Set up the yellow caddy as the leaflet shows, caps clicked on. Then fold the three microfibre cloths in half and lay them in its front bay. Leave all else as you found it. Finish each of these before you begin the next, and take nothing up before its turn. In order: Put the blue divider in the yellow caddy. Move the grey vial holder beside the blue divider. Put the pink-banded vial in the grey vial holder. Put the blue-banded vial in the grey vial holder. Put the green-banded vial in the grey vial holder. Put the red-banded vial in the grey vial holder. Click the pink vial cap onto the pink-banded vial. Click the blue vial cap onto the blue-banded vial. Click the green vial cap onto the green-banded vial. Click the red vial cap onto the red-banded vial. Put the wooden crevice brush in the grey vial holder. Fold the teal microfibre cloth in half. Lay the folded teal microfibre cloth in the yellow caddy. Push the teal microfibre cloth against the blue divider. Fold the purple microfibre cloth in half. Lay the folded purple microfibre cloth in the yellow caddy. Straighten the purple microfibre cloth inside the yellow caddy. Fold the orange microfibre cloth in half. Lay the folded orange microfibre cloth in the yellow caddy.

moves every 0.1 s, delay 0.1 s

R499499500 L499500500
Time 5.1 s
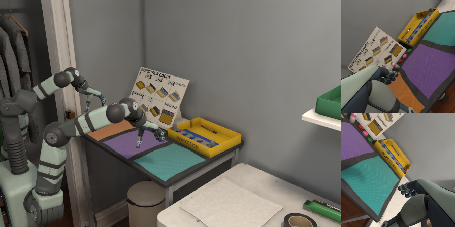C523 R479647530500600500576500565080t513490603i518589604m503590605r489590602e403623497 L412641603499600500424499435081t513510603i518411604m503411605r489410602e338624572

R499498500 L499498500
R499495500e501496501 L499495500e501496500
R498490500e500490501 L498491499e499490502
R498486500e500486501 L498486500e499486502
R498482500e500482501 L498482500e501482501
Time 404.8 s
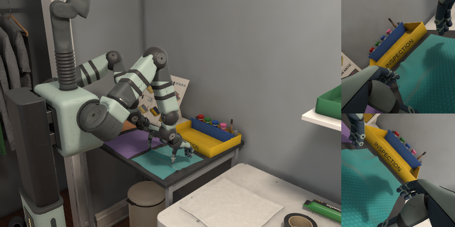C523 R511679555495599512573496569072t513497605i518582605m503582605r489583602e486565533 L484680585510599493425503434072t513503605i518419606m503418606r490417602e435584607

R498502501i500498500m500498500 L498503499t500494501i500503501m500501500r500502500e500506504
R498504502t500501500m500499500r500498500 L498505500t500499500i500499500m500499500
R498506503t500509501i500494501m500497500r500497500 L499506501500500500500t500494501i500503500m500502500r500502500
R498507504499499501500t500501499i500498500r500498500 L499507500t500502499i500498499m500501500
R498507504t500501500i500497500r500498500 L498508500t500501500i500500499m500499500
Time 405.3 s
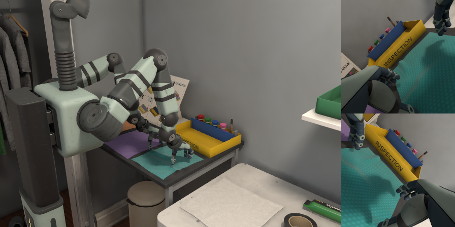C523 R511681556494599511573496569064t513501605i518578606m503580605r489580602e487567534 L484682586510599493425502434067t513499605i518421606m503419606r490420602e435586607

R498508503t500509500i500493500m500496500 L498508500499500501500t500494500i500503500m500502500
R498509502t500501500i500501500m500499500 L498508500t500501500i500501500m500501500
R499508501t500499499r500499500 L499508500t500497500i500503501
R499506500 L499507499t500489500i500508501m500504500
R499505499 L499505499t500501500i500501500m500501500
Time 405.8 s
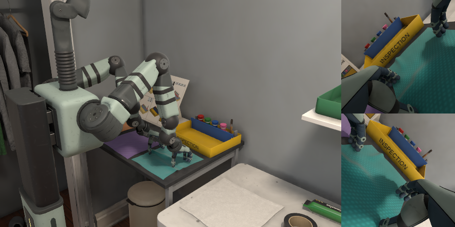C523 R510686558493599511572497569062t513503605i518577605m503577605r489578602e488571537 L483687586509599492425501434064t513498605i518422606m503420606r490420602e437589608

R499503499t500499500 L499503499t500496500i500503500m500503500
R499501500 Lt500508499i500494499m500499500
Lt500507499
Lt500508499m500498500
Lt500503500i500499500
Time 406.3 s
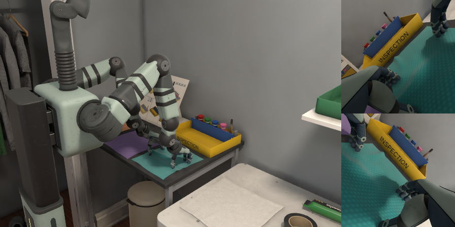C523 R510687558494599511572497569064t513501604i518578605m503577605r489578602e489572537 L483688585509599492425501434065t513499605i518421605m503422605r490420602e437590607

Lt500501500
R499501500 L499501500t500499500
R499503500 L499503500t500500499m501500500r500501500
R499503500 L499504500t500495500i500503500m500501500r500505500
R499503500 Lt500490501i500506500m500503500r500507500
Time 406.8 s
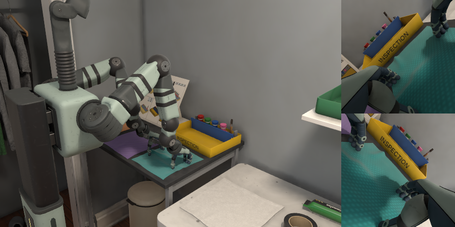C523 R510688558494599511572497569064t513501604i518578605m503577605r489578602e489573537 L483689585509599492425502434067t513501604i518421606m503422605r490421602e437591607

R499504500 Lt500491501i500505500m500504500r500507500
Lt500493501i500502500
L500504500500500500500t500495500m500504500
Lt500496500i500499500
Li500498500m500503501
Rm500501501 Lt500496501r500501500
hold
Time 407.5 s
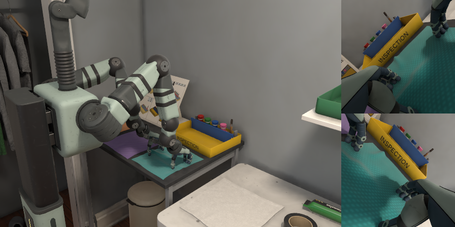C523 R511688558494599511572497569064t512500604i518578605m503577605r489578602e489573537 L483689586509599492425502434065t513501604i518425606m503422605r490428602e437591607

Lt500496501
R498503500t500503500i500498500m500499500r500499500 Lt500495500i500501500
R498503500499500501500t500505501r500495500 Lt500490500i500503500m500504500
Rt500510501i500495501m500497500r500494500 Lt500486500i500506500m500505500
Rt501515500i500494500m500495500r500495500 L499503499t500488501i500504500
Rt501517500i500493500r500497500 Lr500501500
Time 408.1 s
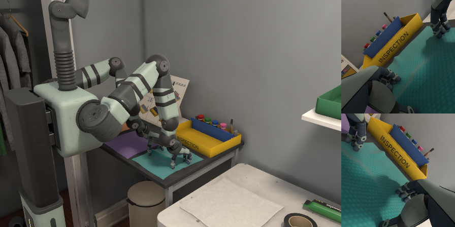C523 R510688558493599510572498569061t512502605i518574606m503577605r489573602e488573538 L483689585509599492425502434061t513499604i517428606m503422605r490429602e437591607

Rt502525498i499490500m501491500 Lt500492500m500506500r500502500
Rt502527496i499489499m501489499r500497500 L499504500
R500503500t502522497m500489500r500495500 Lt501487500i500503500m500506500
Rt501513497i500495499m500491500r500494500 Lt501483500i500506500m500508500r500502500
R499502499500500500500t500498500i500501500m500495500r500498500 Lt501476498i500509499m500510499
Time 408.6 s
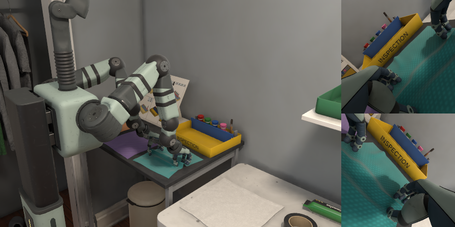C523 R511688558493599510572498569024t514528602i517560605m504569604r490568602e489573538 L483689585509599492425501434057t512497604i517431606m503425605r490431602e437591607

Rt499486502i501507500m500500501r500502500 Lt501478498r500502500
Rt499480503i501510501m500502501r500505500 L499503501t501483499m500508500r499504500
Rt499483502i501509501m500502501 Lt501487499m500506501r499506500
Rt499487501i500505500m499502501 L501503502t500493499r500507500
Rt499487501 Lt500495499r500506500
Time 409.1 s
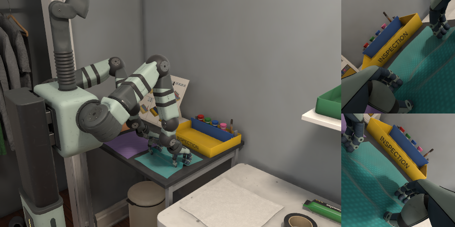C523 R511688558494599511572497569040t513516604i518570606m504569605r490571602e489573538 L483689585509599492425501434035t513485604i517439605m503435605r489437602e437591607

Rt499486500m499504501 Lm500503501r500505500
Rt499486500 Lt500499500
Rt499486499m500505500 L498504499
Rt499487499 Lt500501501i500500501
Lr500501500
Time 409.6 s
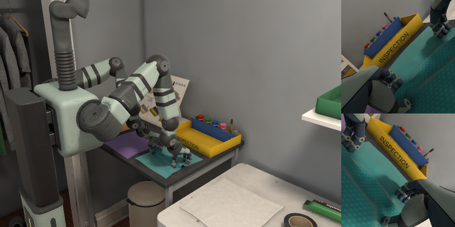C523 R511688558493599510572498569050t513508604i518571605m503570605r490571602e489573538 L484689586510599493425502434032t513483604i517439605m503438605r489442602e437591607

R498503498t500496500i500498500m500501501r500499500 Lm500501500
Rt500502500i500497500m500500501r500497500 Lt500503500i500498500m500499500r500497500
Rt501516500i500491500m500496500r500494500 Lt500507500i500494500m500495500r500491501
R498504499t502528496i500485498m500491499r500494500 Lt499509501i500492500m500493501r500488500
Rt502529495i500485498m500490499r500495500 Lt499510501m500492501r500489500
Rt501522496i500492499m500490499r500495500 Lt499512501i500496500m500492501
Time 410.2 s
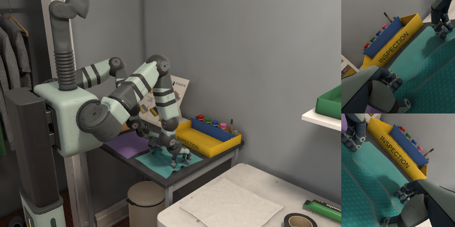C523 R510688558493599510572498569044t513509605i518562605m503570605r490566602e489573538 L483689585509599492425502434035t513482604i517433606m503436604r489436603e437591607

R499503499t500507499i500496500m500490500r500493500 Lt499514500m500492501r500497500
R498502498t499496502r500491500 Lt499515500m500493501
R497503498t499494502i500500501r500492500 L497504498t499516500m500493501
Rt499494502m500493500r500493500 Lt499515500
Rt499495501m500494500 Lt499515500
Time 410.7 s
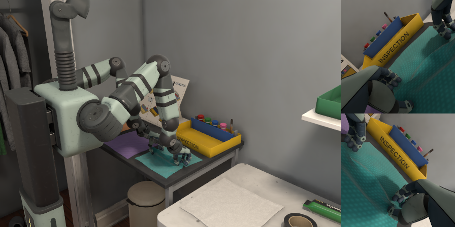C523 R511688559494599511572497569017t514528603i518553604m503562605r490555602e489573538 L484689586509599492425502433045t513487604i517430606m503431605r489429602e437591607

Ri500501500 Lt500514499
Rt500497500 L497504498t500507500i500501500m500499501r500502500
Rt500496501i500504501m500497500r500503500 Lt500498500i500502500m500501500r500504500
Rt500491501i500509501m500503500r500510500 Lt500485498i500507499m500504499r500505500
Rt500489501i500512501m500506500r500512500 Lt502473495i500514498m500508499
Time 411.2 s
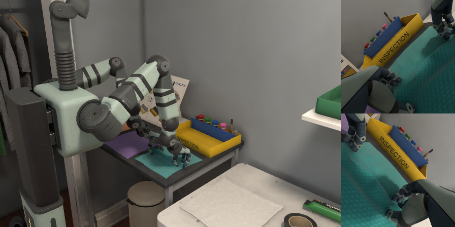C523 R511688559495599511572496569023t513522604i518555605m503561605r490552602e489573538 L484689586509599492425502434050t513492605i517430606m504428605r489431602e437591607

Rt500488501m500506500r500510500 Lt502469492i500515497m500511498
Rt500487501m500506501r500508500 Lt501479495i500510498m500511499r500504500
R497504498t500485501m500506501 Lt499517504i500492502m500505501r501500500
Rt500483500m500506501 Lt498527506i500486503m500500502r500495500
R499499499500500500500t500482500m500506501 L499499499500500500500i500487502r500494500
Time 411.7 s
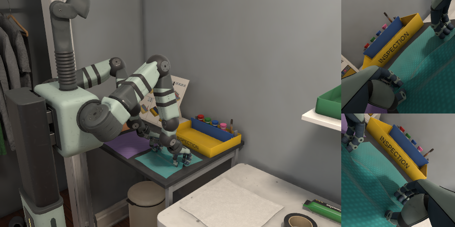C523 R511688558494599511572497569033t513520604i518567606m503565604r489566602e489573538 L484689586510599493425502434016t514466600i517444604m504433604r489436602e437591607

Rt500482500m500506501 Lt499514501m499499501r500496500
Rt499492500 Lt499510500r500499500
R499500500t500504500m500499500 Lt500508500
Rt500508501 Lt500507500m500498500
Rt500508501i500495499m500498500r500499500
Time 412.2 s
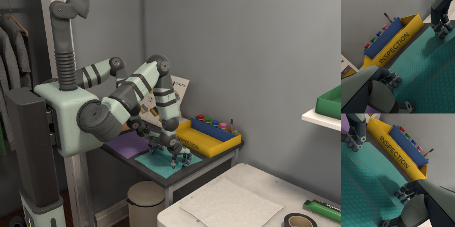C523 R511688558494599511572497569052t512503604i518567606m504570605r489567602e488573538 L484688586510599493425502434046t512490605i518431606m503433606r490430602e437591607

Rt501520498i500487497m500493499r500495500
Rt502529494i499482496m500490498r500493500 L498501500t500500499i500501500m501500500r500502500
R499500500t502524495r500493500 L497501499t500496500i500502500m500502500r500504500
R498499499t501509498i500493500m500493500r500492500 L497500498t501488499i500507499m500504499r500507500
Rt499497502m500495501r500491500 L496500497t501481498i500510499m500507499
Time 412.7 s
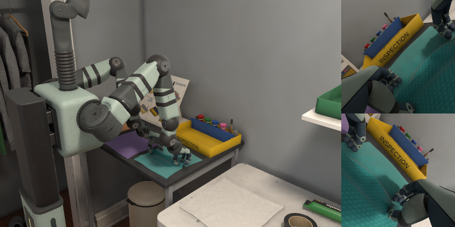C523 R511688558494599511572497569012t514531601i517550602m504561603r489561603e488573538 L484689586510599493425502434047t513491604i518432606m504431605r490432602e437591607

R498498499t499493503i501500502r500492500 L496499497t501485498m500507499r500505500
Ri500500501m500497500r500493500 Lt500492499m500506500r500506500
Rt499489502i500512502m500505501r500508499 Lt499509502i500495501m500498501r500498500
Rt499487502i500516502m500509501r500509499 Lt499514502i500491501m500494501r500493500
Rt499486501i500517501m500512501r500513500
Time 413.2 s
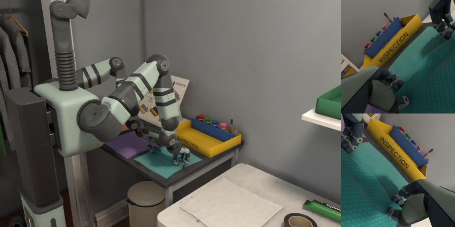C523 R510687558494599511572497569016t513525603i517551605m504556604r489552603e488573537 L483688585510599493425502434024t513477603i518440605m503439605r490440602e438590606

Rt500491500m500508500r500510500 Lm500496500
Rm500504500
Rt500501500i500498500m500498500r500501500 Lt500499500i500501500m500501500r500501500
Rt500501500i500498500m500498500r500499500 Lt500499500
Rt500502500i500499500m500499500r500499500 Lt500498500m500501500
Ri500499500r500498500 Lr500503500
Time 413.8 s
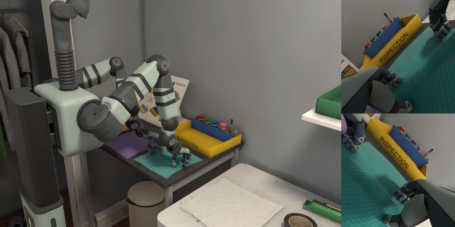C523 R510687558494599511572497569040t512513604i517566606m504566605r489566602e488573537 L483688585510599493425502434041t513487605i517434606m503434605r490433602e438590606

Rt500505500i500497500m500498500 Lt500495499i500503499m500501499r500506500
Rt500502500i500498500 Lt500490498i500506499m500503499
Rt500503500i500497500r500497500 Lt501488498i500507499m500504499r500504500
Rt500499500r500499500 Lt501490499r500503500
Rt500501500r500497500 Lt500504501i500499500m500499501r500501500
Rt500505499i500496499m500498499r500495500 Lt499505502i500500501m500501501
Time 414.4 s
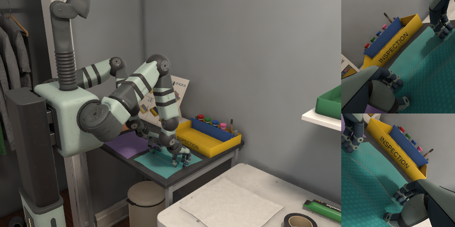C523 R510687558494599511572497569034t513516604i517562606m504564605r489563602e488573537 L483688585510599493425502434024t513476603i517440605m503438604r490440602e438590606

Rt500501500i500498500m500498500r500498500 Lt499503501i500499501m500499501r500501500
Rm500499500r500498500 Lt500495499i500503500m500501500r500502500
Rt500504500i500497500m500499500r500496500 Lt500501500i500501500m500503500r500499500
Rt500501500i500499500m500498500r500501500 Lr500499500
Rt500502500i500498500m500499500r500499500 Lt500502501i500501500m500501500r500501500
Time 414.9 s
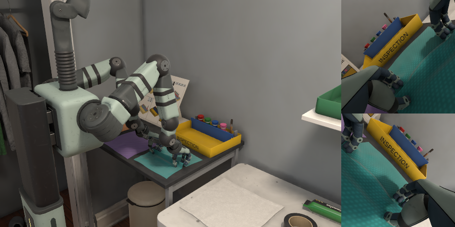C523 R510687558494599511572497569030t513518604i517560605m504562605r489559602e488573537 L483688585510599493425502434025t513477604i517441605m503438605r490441602e438590606

Rt500499500 Lm500502500
Rt500501500m500497500r500499500 Lt500497500i500502500m500501500r500504500
Rt500502500i500498500m500499500r500497500 Lt500492498i500505499m500503499r500505500
Rt500499500i500499500r500498500 Lt501488497i500507498m500504499r500505500
Rt500502500i500498500m500498500
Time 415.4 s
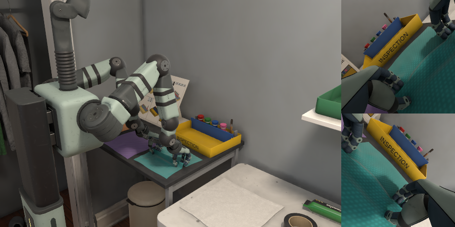C523 R510687558494599511572497569025t513520604i517557605m504559605r489557602e488573537 L483688585510599493425502434022t513477604i517443605m503441605r490444602e438590606

Rt500501500m500499500r500498500 Li500504499
Rt500506499i500496499m500499500r500496500 Lt499508502i500496502m500500501r500497500
Rt500501500i501500500m500498500r500501500 Lt499506502i500496502m500499501r500499500
Rt500501500i500498500m500499500r500499500 Lt500500501i500499500m500501500r500502500
Rt500504499i500497499m500498499r500497500 Lt500504501i500499500m500501500r500498500
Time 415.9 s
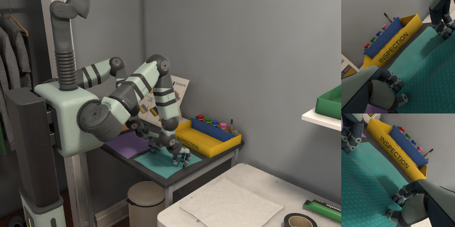C523 R510687558494599511572497569020t513523604i518554605m504558605r489554602e488573537 L483688585510599493425502434016t513473604i517446605m503444605r490446602e438590606

Rt500501500i500499500m500498500r500499500 Lt500501501i500501500r500502500
Rt500503500i500497500m500496500r500498500 Lt499499501i500503501m500504501r500504500
Rt500502501i500497501r500495500 Lt500496500
Ri500496500m500496500 Lt500495500i500505500m500505500r500506500
Rt500503500i500495500m500496500r500494500 Lt500495500i500506500m500506500r500506500
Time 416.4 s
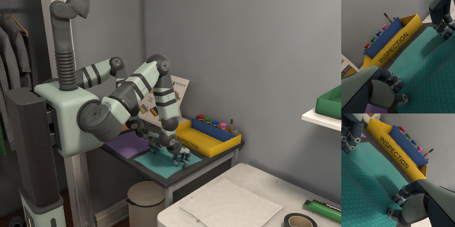C523 R510687558494599511572497569014t513526604i518551605m504554605r489551602e488573537 L483688585510599493425502434013t513472605i517448606m503446606r490450602e438590606

Rt500504500i500494500m500496500r500494500 Lt500495500i500506500m500506499r500506500
Rt500504500m500496500r500494500 Lt500495500i500506500m500506500r500506500
Rt500504500i500494499m500496500r500494500 Lt500495500i500507499m500507499r500506499
Rt500504500i500494499m500496500r500494500 Lt500495500i500507499m500506500r500505499
Rt499504500i500495499m500495500 Lt500493499i500507498m500507499
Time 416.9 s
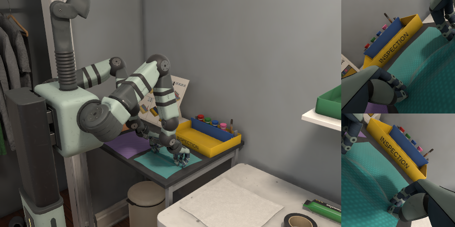C523 R510687558494599511572497569003t513530604i518544606m504548605r489542603e488573537 L483688585510599493425502434000t513467605i518455606m503453606r489458603e438590606

Rt499505500i500495499m500495500 Lt500494499m500505499
Rt499507499m500495500 Lt500490497m500503498
Rt500506500m500494500 Lt501485495i499508497m500503497
Rt500503499m500494499 Lt501483494i499509496m500504497
Rt500509497m500497498
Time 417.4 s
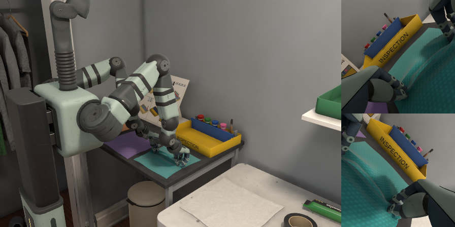C523 R510687558494599511572497569000t513531606i519542606m504544607r489538603e488572537 L483688585510599493425502434000t513467606i518457606m503457605r490462602e438590606

Rt500514495i499493497m500496497 Li498510496m501504499
Rt501518494i498491496m500497497
Rm500497498
hold
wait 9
R499498500 L499499500
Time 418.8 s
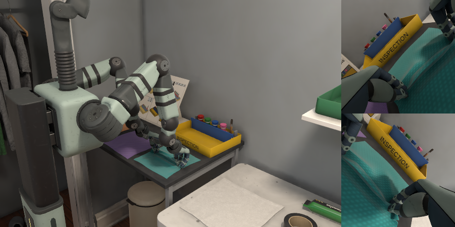C523 R510687558494599511572497569000t512533605i517543606m503541605r489538603e488573537 L483688585510599493425502434000t513466606i518456606m503458605r490462602e438590606

R499497500 L499498500
R499496500 L499496500
R499494499 L499494499
R499492499 L499492499
R499492500 L498492500
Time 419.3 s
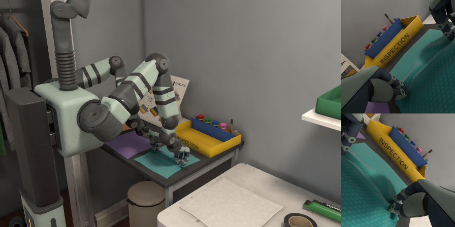C523 R510685558494599510572497569000t512533605i517543606m503541605r489538603e488571537 L483686585510599493425502434000t513466606i518456606m504458605r490462602e437589606

R499492500 L498492500
R499492500 L499491500
R499491500 L500491500
R499492500 L499492499
R499492500 L498493499
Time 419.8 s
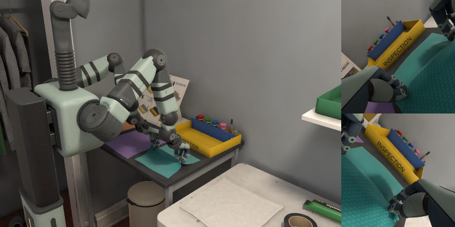C523 R511681558494599511572497569000t512533605i517543606m503541605r489538603e485567535 L483682585510599493425502434000t513466606i518456606m504458605r490462602e436586606

R499493499 L499494500
R499495499 L499495500
R499497500 L499496500
hold
hold
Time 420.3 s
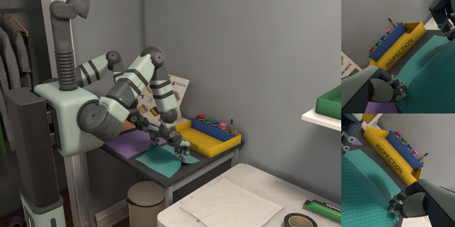C523 R510679558494599511572497569000t512533605i517543606m503541605r489538603e484565534 L483680585510599493425502434000t513466606i518456606m504458605r490462602e435584606

hold
R499497500 L499497499
R499494499 L499495499
R498491499 L498492500
R498489500 L498489500500499499500
R499487500 L499487500
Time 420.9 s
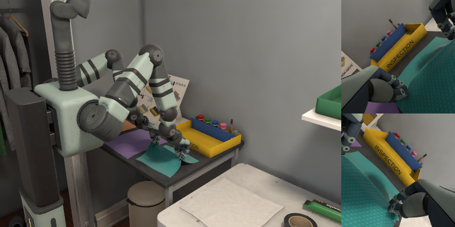C523 R510676558494599511572497569000t512533605i517543606m503541605r489538603e483563533 L483677585510599493425502433000t513466606i518456606m504458605r490462602e434582606

R499486499501500500500 L499486499500499500500
R499485499 L498485499500499500500
R499485499 L498485499500499499500
R499485499 L499485500500499499500
R499485500 L499485500
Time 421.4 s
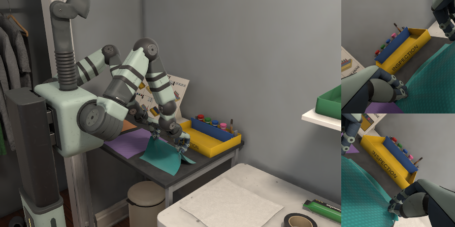C523 R510669558494599511572497569000t512533605i517543606m503541605r489538603e478557530 L483670585511599493427503432000t513466606i518456606m504458605r490462602e432577606

R499485500 L499485501500499500500
R500485500501500500500 L499485501500499499500
R500485501501501500500 L500485501e494495503
R500485502 L501485502501500499500e494495505
R500485503501500499500 L501485503
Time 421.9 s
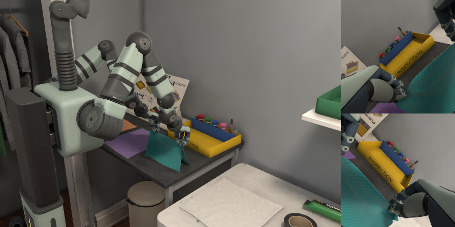C523 R511661558494599512573496569000t512533605i517543606m503541605r489538603e473551526 L483662585512599493428504431000t513466606i518456606m504458605r490462602e428572606

R501485503 L500486503501501499500
R501486502501501499500 L500486503
R501486502 L501485503
R500487502501500500500 L501487502500500499500
R500488502501500500500 L500489502
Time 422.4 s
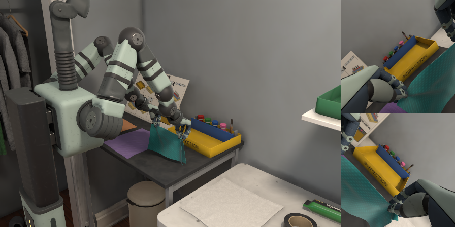C523 R512653560495599514573494568000t512533605i517543606m503541605r489538603e467547523 L484654587513599494427506432000t513466606i518456606m504458605r490462602e424567608

R500491501 L500491502501501499500
R500494501501500499500 L500494501
R500497500 L499497500
hold
R499499499
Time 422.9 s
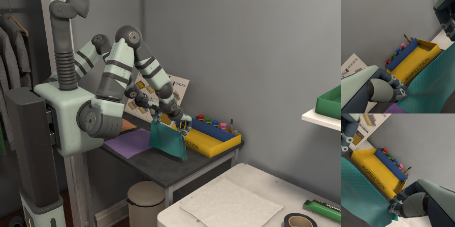C523 R512650560496599515573493568000t512533605i517543606m503541605r489538603e465545521 L485651588515599495426507433000t513466606i518456606m504458605r490462602e422565608

hold
hold
hold
hold
hold
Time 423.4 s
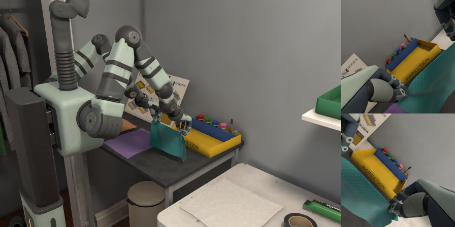C523 R512650560496599515573493568000t512533605i517543606m503541605r489538603e465545521 L485651588515599495426507433000t513466606i518456606m504458605r490462602e422565608

R499499500 L499499500
R501498502 L501498502
R503496505 L504496505
R506495508501501499500 L506495509501500499500
R509493511 L508494511
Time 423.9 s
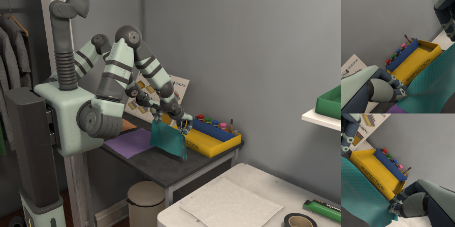C523 R513649562496599515573493568000t512533605i517543606m503541605r489538603e465545521 L486650589515599495427507433000t513466606i518456606m504458605r490462602e422565609

R511492514501501498500 L511492514501500498500
R513491515 L513490516501501498500
R514490516502500498500 L514490516501501498500
R513490516502500498500 L513490516502500498500
R513491515502501498500e502506508 L513491515
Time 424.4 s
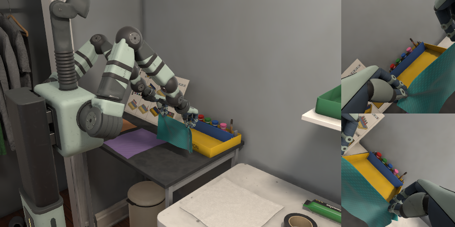C523 R520644570499598518574489567000t512533605i517543606m503541605r489538603e465546523 L493646598518598497426511433000t513466606i518456606m504458605r490462602e419566612

R514492515e503507509 L514492515501501498500
R514494516501500498500 L514494516501501498500
R514495516502500498500 L514495517502500498500
R515498515502501498500 L515497516
R516499515502501498500 L516498515502501498500e505510505
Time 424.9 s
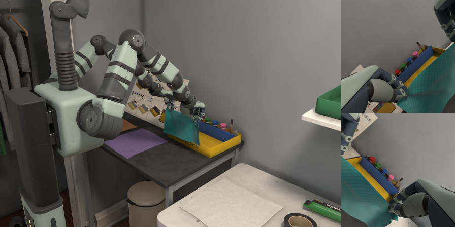C523 R529641579502598520574485566000t512533606i517543606m503541605r489538603e467549527 L502642607520598500426515434000t513466606i518456606m504458605r490462602e419567614

R516499516502500498500 L515499516
R515499516502500498500 L515500517501500498500
R515500516501500498500 L515500516502500498500
R515500515501500498500 L515500515502500498500
R516500515502500498500 L516500516501500498500
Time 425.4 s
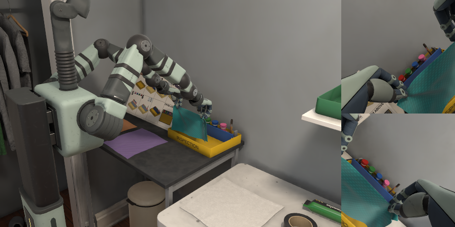C523 R538642588505597523574481565000t512533606i517543606m503541605r489538603e472554531 L511643616523597502426519435000t513466606i518456606m504458605r490462602e421571615

R516500516502501498500 L516500516501500498500
R515500516502501498500 L515500516502500498500
R515500516502500498500 L515499516502501498500
R515500515502500498500 L515499516502501498500
R515500515501500498500 L516499516502500498500
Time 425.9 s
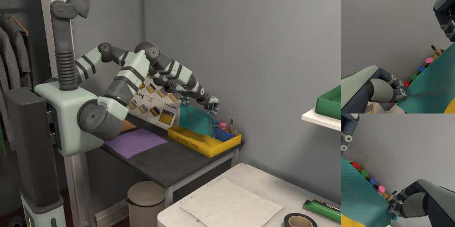C523 R547642598508596526573477564000t512533606i517543606m503541605r489538603e478560534 L520643626526596505426523436000t513466606i518456606m504458605r490462602e425576615

R515500515501500498500 L516499516501500498500
R516500515502501498500 L515500515501500498500
R515501515502501498500 L514501515502500497500
R513502514502500498500 L514502515
R511505512501500498500 L512505513501500498500
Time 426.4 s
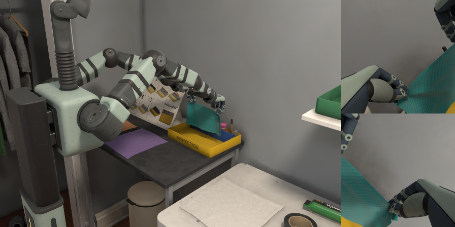C523 R556643607511595528573473563000t512533606i517543606m503541605r489538603e484568538 L530644635530595507427527437000t513466606i518456606m504458605r490462602e430582613

R510509510501500498500 L510509510501500498500
R508513508 L508513508
R506516506 L505516506
R504517503 L503517504
R502516502 L502516502
